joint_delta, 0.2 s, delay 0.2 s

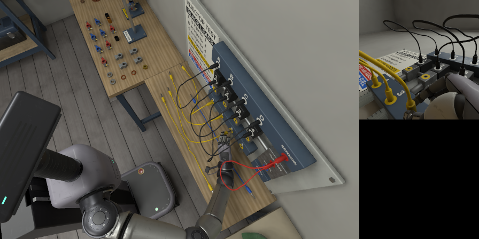R joints 81 45 59 80 -117 60 7, 575 -54 948, 60 74 -32, 0 40 92, 2, tips 13 29 104, 14 50 105, 6 38 53, -8 36 47. Torso joints 777. Base. Camera 342 -254 1819, 10 38 -92, 89 -44 -8

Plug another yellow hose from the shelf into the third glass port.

R507495504490487477508498t502524490i503477489m500500500r500500500 T499 B500500500
